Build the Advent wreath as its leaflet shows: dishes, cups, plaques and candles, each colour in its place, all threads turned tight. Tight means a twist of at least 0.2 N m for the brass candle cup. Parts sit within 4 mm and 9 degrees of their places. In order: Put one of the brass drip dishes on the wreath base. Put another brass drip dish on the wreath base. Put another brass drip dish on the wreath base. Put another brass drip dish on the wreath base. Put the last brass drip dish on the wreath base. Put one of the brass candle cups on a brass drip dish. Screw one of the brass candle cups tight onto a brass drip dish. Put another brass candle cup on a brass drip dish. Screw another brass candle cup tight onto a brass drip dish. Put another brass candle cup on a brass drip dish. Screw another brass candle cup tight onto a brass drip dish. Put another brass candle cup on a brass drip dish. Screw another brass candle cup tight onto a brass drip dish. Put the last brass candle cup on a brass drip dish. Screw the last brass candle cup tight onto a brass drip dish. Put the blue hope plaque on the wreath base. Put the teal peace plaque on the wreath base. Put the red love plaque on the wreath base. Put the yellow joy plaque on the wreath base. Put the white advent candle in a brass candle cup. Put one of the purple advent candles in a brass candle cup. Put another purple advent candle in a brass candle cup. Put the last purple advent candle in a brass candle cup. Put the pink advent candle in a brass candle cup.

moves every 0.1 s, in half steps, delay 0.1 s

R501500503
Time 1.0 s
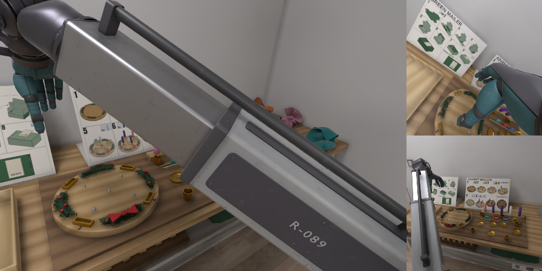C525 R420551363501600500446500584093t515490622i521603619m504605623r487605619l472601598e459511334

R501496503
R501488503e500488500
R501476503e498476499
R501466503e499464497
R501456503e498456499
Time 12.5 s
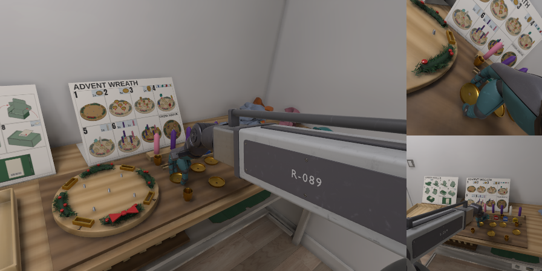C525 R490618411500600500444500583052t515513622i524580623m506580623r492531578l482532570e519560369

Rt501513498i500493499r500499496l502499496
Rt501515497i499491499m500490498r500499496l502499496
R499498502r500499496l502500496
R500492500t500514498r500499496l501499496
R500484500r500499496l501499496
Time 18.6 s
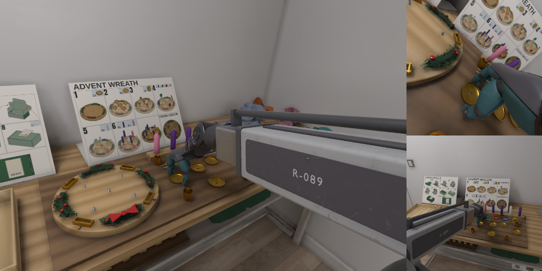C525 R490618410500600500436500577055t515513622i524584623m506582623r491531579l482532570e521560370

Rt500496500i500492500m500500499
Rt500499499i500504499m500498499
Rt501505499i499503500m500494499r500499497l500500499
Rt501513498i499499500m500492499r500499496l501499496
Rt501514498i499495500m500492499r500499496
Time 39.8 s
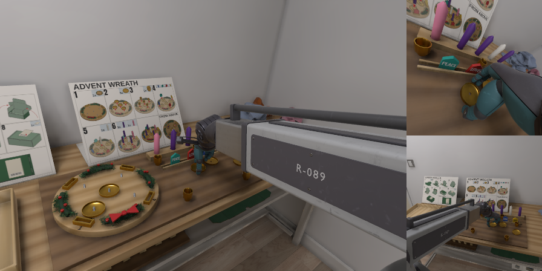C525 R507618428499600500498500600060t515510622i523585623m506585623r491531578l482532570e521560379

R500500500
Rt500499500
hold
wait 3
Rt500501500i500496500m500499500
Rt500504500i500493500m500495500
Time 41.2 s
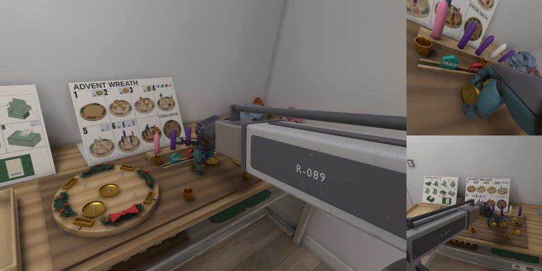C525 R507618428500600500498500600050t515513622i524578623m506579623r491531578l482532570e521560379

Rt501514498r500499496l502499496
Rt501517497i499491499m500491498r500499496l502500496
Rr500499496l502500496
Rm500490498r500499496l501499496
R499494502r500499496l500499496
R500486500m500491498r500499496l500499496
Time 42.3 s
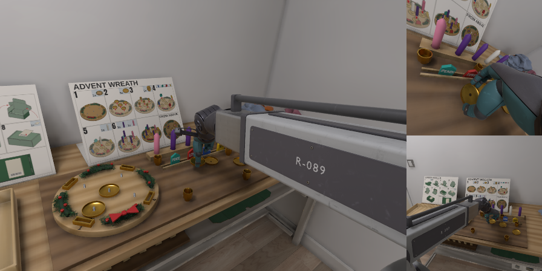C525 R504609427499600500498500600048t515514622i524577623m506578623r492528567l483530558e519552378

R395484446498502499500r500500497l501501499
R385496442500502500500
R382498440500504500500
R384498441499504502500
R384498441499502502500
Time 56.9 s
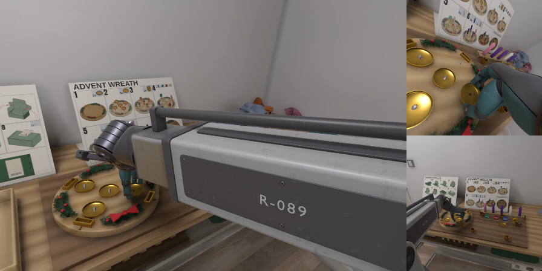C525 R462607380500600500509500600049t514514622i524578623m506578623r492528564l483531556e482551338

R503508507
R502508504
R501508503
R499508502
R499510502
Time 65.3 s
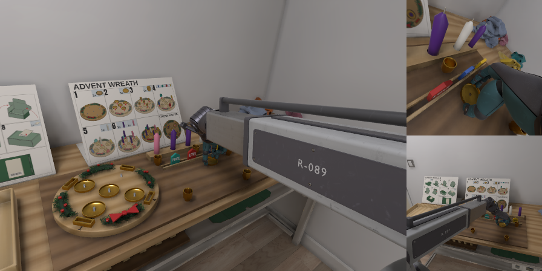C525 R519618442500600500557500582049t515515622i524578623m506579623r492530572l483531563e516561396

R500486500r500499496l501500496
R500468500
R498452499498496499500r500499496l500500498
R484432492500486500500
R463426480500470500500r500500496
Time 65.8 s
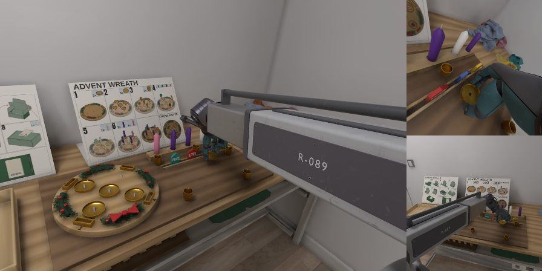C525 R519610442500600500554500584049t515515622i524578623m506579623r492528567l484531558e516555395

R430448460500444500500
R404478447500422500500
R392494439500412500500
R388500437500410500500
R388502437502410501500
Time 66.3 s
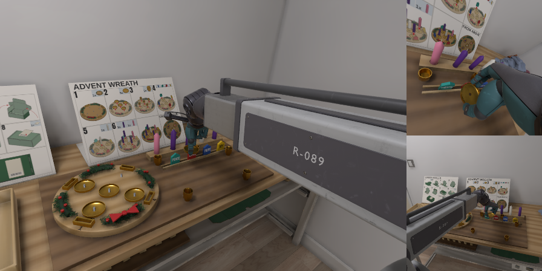C525 R496600429501600500495500600049t515515622i524578623m506579623r492529565l483531557e513545382

R390502438501412503500
R390502438499410502500
R391500441499410502500
R391500441499412502500
R395502441497414501500t500515497r500500497
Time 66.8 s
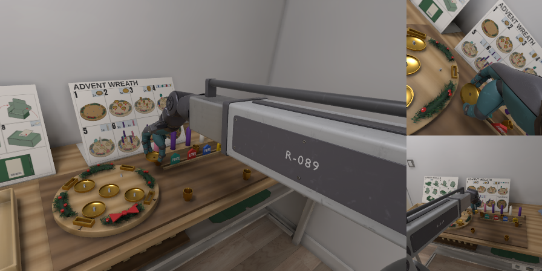C525 R467600412501600501423500564049t515515622i524578623m506579623r492529565l483531557e504545376

R405512448496422502500
R423522461498436503500
R452532475498460503500
R478534489497482501500
R493522496497494501500
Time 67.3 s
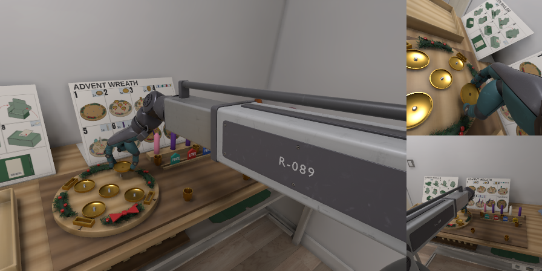C525 R447605401500600501401500513049t514515622i524578623m506579623r492528564l483531557e490549381

R497508501
hold
hold
R502500501
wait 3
R499502502
R499506502
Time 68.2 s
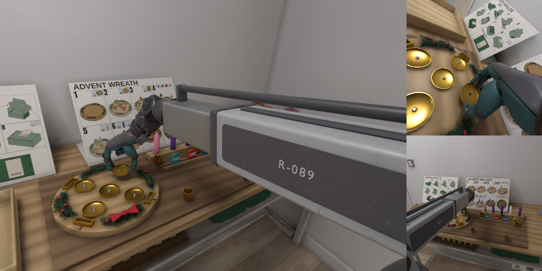C525 R446607401500600500401500512049t514515622i524578623m506579623r492528564l483531557e489551382

R499508502
R502508501
R502508501
R502510501
R499510502
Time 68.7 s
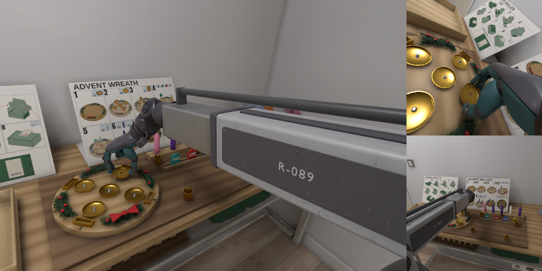C525 R446610401500600500401500512049t514515622i524578623m506579623r492528564l483531557e488553382

R499508502
R502508501
R502508501
R502508501
R502508501
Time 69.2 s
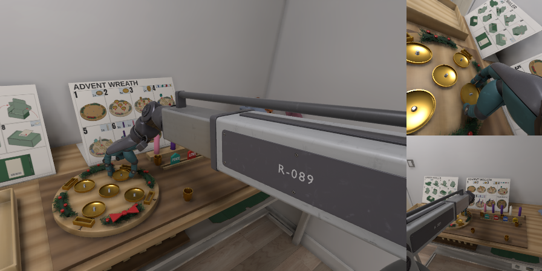C525 R446612401500600500401500512049t514515622i524578623m506579623r492528564l483531557e488555382

R501506503
hold
R502500501
hold
hold
Rt502514498i500492500m499491498
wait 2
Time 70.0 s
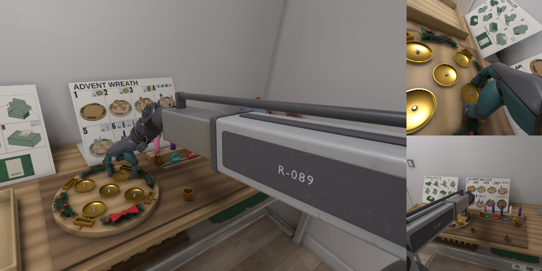C525 R446613401500600500401500512049t514515622i524578623m506579623r492528564l483531557e488556382

R499500502t501509499i499495500m500495499r500500499
R499500502500498500500t500502500i500499500m501499500r500500499l500500501
Rt499500500i500501500m501501500r499500500l500500499
R502500501500500500500t500499500m500501500r499500500l501500500
R502490501i500501500m500501500r500500499l501500500
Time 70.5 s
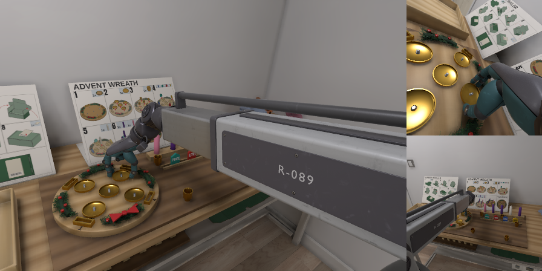C525 R446613401500600500401500511051t514513622i524580623m506580623r492528564l483531556e488556383

R502476501t500499500i500501500m500501500r501500500l500500501
R507466500t500496500i500505500m500504500r500500501
R518460497500498500500i499506500m500505500r499501505l500500502
R544466489500492500500i499504500r499501505l500501507
R570476481500488500500l500501511
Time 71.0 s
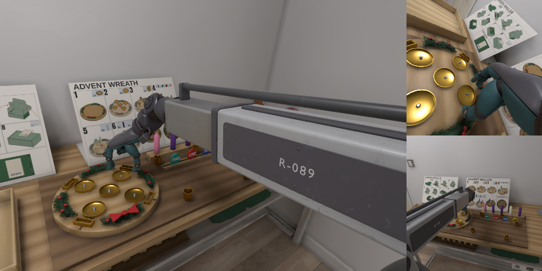C525 R449605400500600500401500510060t514510622i524585623m506585623r492529567l483531557e490550382

R591486478500486500500r500501504
R604494472500482500500t501500500r500501503l499501505
R609498470498482499500r500501503l500501504
R611498471498482499500r500501503
R611496471498482499500r500501503
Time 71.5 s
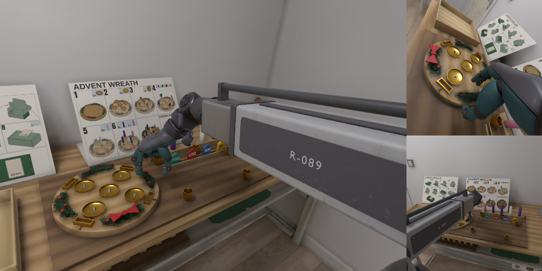C525 R475602393499600501400500495061t515509622i524586623m506586623r492531575l482532568e511547377

R605500473499482497500r499501503l500501502
R589510477499484497500l500501502
R571520482498488499500r500500501
R544528489498492499500
R521532496
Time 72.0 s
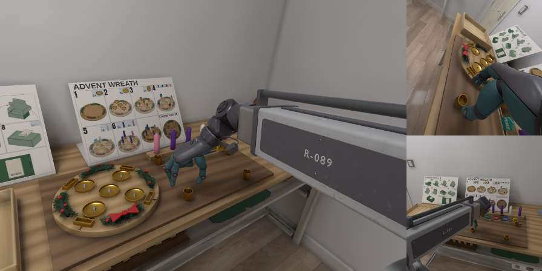C525 R498604386499600500402499482061t515509622i524586623m506586623r491532578l481533570e532548372

R506522501
hold
hold
hold
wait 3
R501516505t500504500m500496500
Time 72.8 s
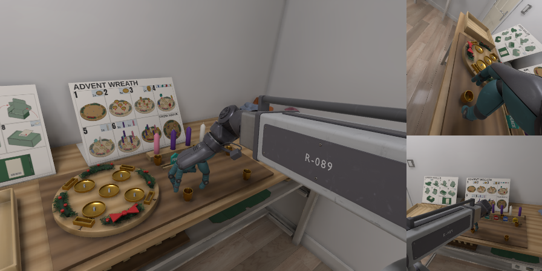C525 R500608386500600500402500481061t515509622i524586623m506586623r492532578l482533570e534551372

R499528509t500508500i500496500m500493500
R500530507t500510500i500493500m500490500
R501524503t500510500i500492500m500495500
Ri500493500m500495500
Ri500494500m500496500
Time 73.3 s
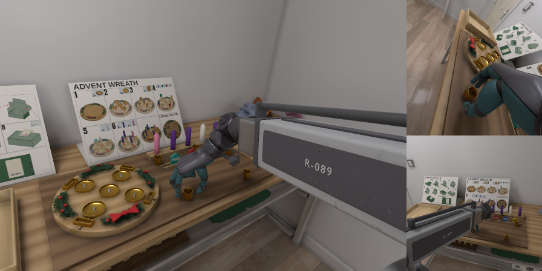C525 R500613387500600500402500481044t515519622i524579623m506577623r492532578l482533570e534556373

Rt500498499i500502499m500495499r500500499
Rt500504498i500499499m500494498r500499497l501499498
R499502502t500496500i500496500m500498500r500500499l501500501
Rt500500501i500491500m500496500
Rt500503501i500489500m500494501r500500501
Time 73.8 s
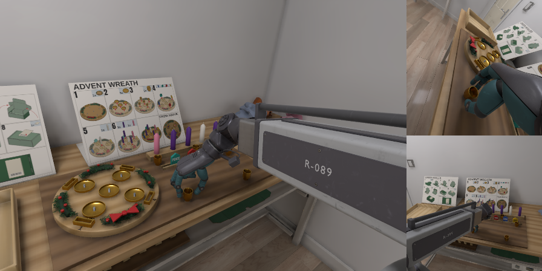C525 R500614387500600500402500481035t515523621i524575623m506570622r492531577l482532569e534556373

Rt500508500i500494500m500496500l500500501
Rt500511500i500495500m500496500
Rt500501500i500499500m501500500
Rt500504498i499496499m500497499r500499497l501500498
Rt501508497i499494499m500494498r500499496l502499496
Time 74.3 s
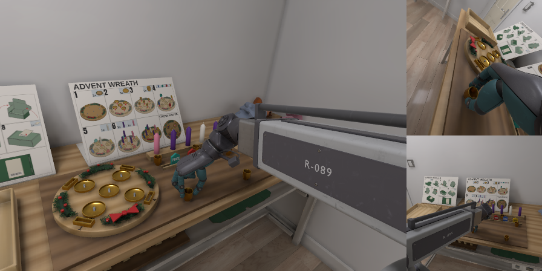C525 R500614387500600500402500481024t515527623i524566623m506566623r492531578l482532571e534556373

Rt501510497r500499496
Rt501512497i499493499m500493498r500499496l502499496
Ri499492498r500499496l501499496
Rr500499496l501499496
R501492503r500499496l501499496
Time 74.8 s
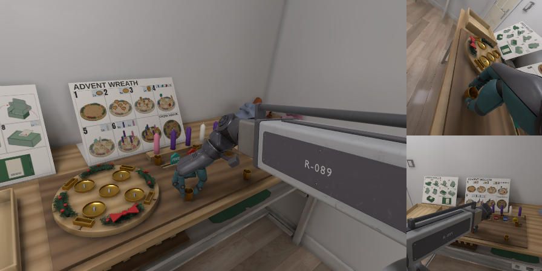C525 R500614387500600500402500481022t515527622i523564623m506564623r492530573l483531565e534556373

R499484502i499494499r500499496l501500497
R497470501500498500500t501513496r500499496l501500497
R491456499500492500500r500499496
R466452498498472499500r500499496l500501498
R437456497498450499500
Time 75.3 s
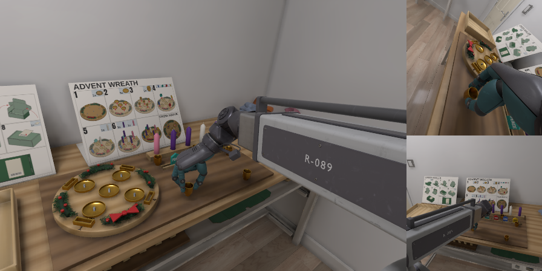C525 R499607386500600500402500478022t515527622i524564623m506564623r492528568l484530559e533551374

R407470495500428500500
R391482495500416500500t502512497r500500497l500501499
R385488493500410500500
R383490492500408500500
R385490493497410501500
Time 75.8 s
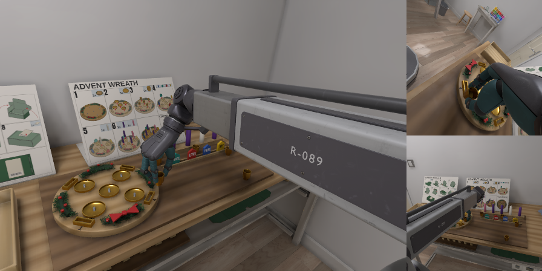C525 R475600385501600501437501423022t516527622i524564623m506564623r492528565l483531557e502545387

R386492495497412501500
R403498495500424500500
R421506495500438500500r499501499
R450518498499460502500
R477526500499482502500
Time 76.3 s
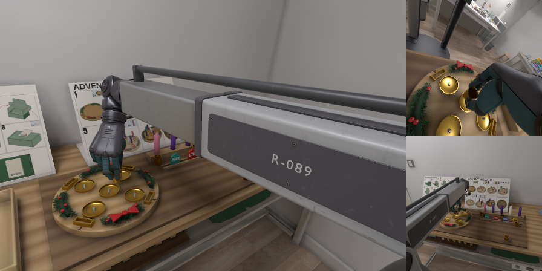C525 R447599383500600500507500400022t516526622i524564623m506564623r492528564l483531556e458545393

R493518500500494500500
hold
hold
hold
hold
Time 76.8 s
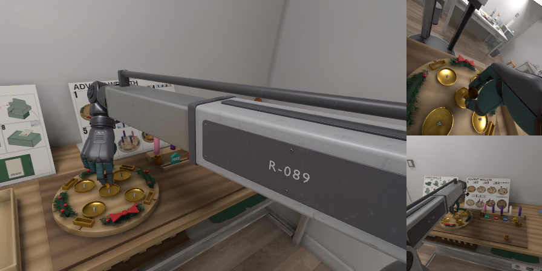C525 R444603383500600500516500401022t516526622i524564623m506564623r492528564l483531556e452548392

hold
R503498502
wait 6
R502500501
R502504501
R500506500
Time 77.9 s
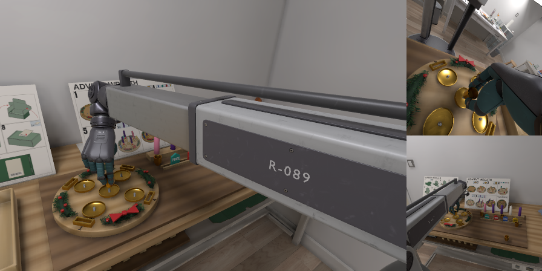C525 R444603383500600500516500401022t516526622i524564623m506564623r492528564l483531556e453548392

R500506500
R502506501
R501506503
R501508503
R502508501
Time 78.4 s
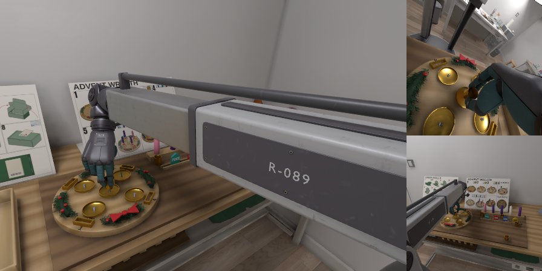C525 R444605383500600500516500401022t516526622i524564623m506564623r492528564l483531556e453550392

R502506501
R502506501
R502508501
R502508501
hold
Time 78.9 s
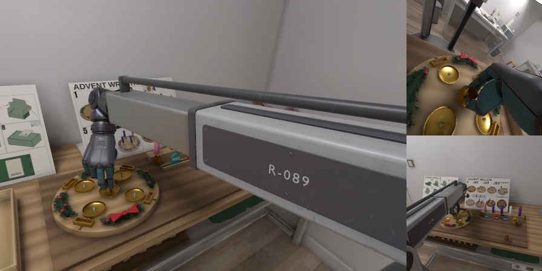C525 R444607383500600500516500401022t515527622i524564623m506564623r492528564l483531556e453552392

R503498502
hold
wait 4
R503498502500544500500
R502498501500590500500
R502498501499608502500
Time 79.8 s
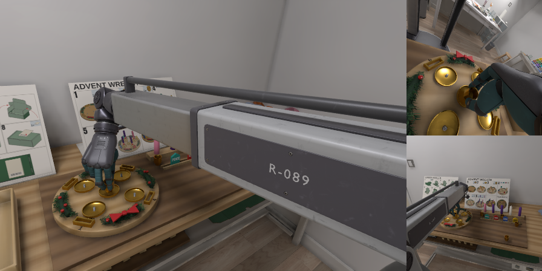C525 R444607383500600500494500400022t514527622i524564623m506565623r492528564l483532556e456552393

R502498501499610502500
R502498501499610502500
R502498501499610502500
R502498501501610503500
R502498501501610503500t504512497m499492498r500500498
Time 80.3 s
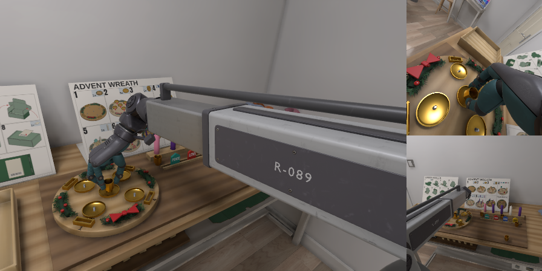C525 R443607383501600500412501453022t514527622i524563623m506565623r492528564l483531556e479551383

R502500501502608501500
R502500501502610501500
R502498501501604503500
R502498501501598503500
R500500500502596501500
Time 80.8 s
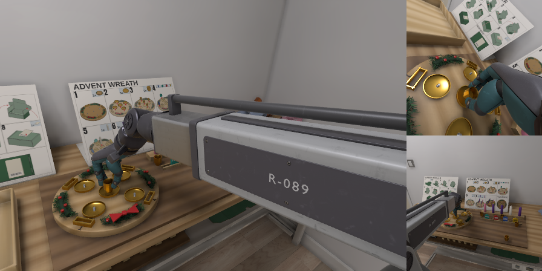C525 R443607383501600499412501547022t515527622i524564623m506564623r492528564l483532556e487551359

R500500500500594500500
R500500500500598500500
R500500500500604500500
R500500500501608498500
R499500502501610498500
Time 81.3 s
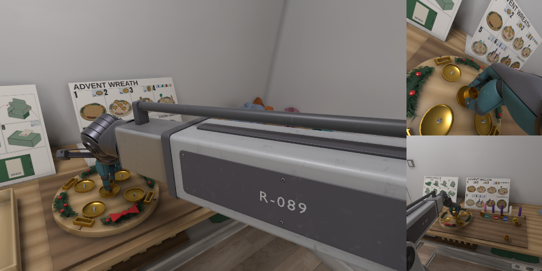C525 R443607383500600499484501599022t516527622i524564623m506564623r492528564l483532556e474551344

R499500502501610498500
R499500502501610498500
R499500502500610500500
R501500503498610499500
R501500503498610499500
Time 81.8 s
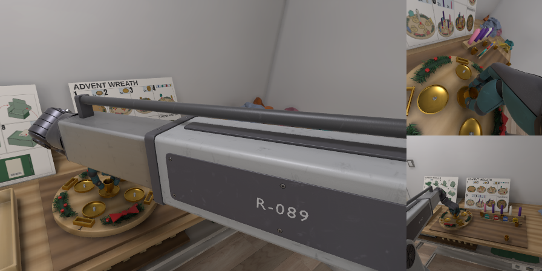C525 R444607383499600500576501565022t516527622i524564623m505564623r492528564l483532556e448552348

R499500502498610499500
R499500502498590499500
R501500503497546498500
R501500503498514499500
hold
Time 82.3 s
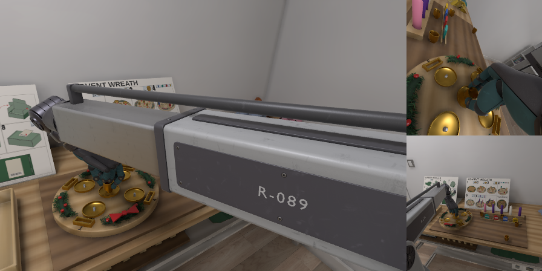C525 R444607383500600500600500500022t516527622i524564623m505564623r492528564l483532556e436552365

hold
R501500503499498502500t501506498i500497499m500496498r500500499
R501500503499496502500t500501500i500499500m500499500r500500499
R499498502500492500500t500499500i500501500m500501500r499500500
R498498503500484500500r499500500
